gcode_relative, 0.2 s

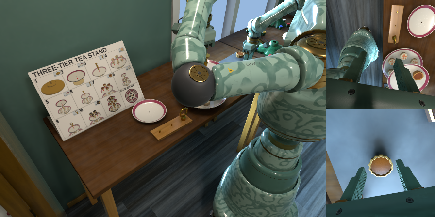R 290 -424 49, -1 0 -100, 19 98 0, 56. L 361 225 359, 0 0 -100, 84 -55 -1, 52. Base. Camera 119 848 752, 37 -64 -67, -87 -50 0

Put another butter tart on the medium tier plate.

T1 G91 G1 X-0.1 Y0.8 Z-10.4 A0.0 B0.0 C0.6 S56.0
